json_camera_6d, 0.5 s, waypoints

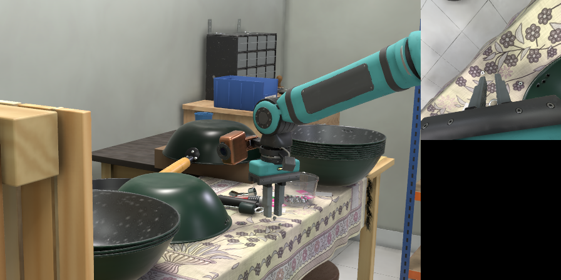R 144 164 1523, -2 98 20, -88 8 -48, 18. Camera 492, 2 -98 -20
{"arm": {"position": [0.144, 0.164, 1.523], "rotation": [0.483, 0.183, -0.857, -0.876, 0.081, -0.476], "gripper": 0.018}}

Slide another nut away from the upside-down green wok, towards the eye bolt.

{"arm": {"position": [0.082, 0.164, 1.525], "rotation": [-0.120, 0.193, -0.974, -0.993, -0.043, 0.114], "gripper": 0.018}}
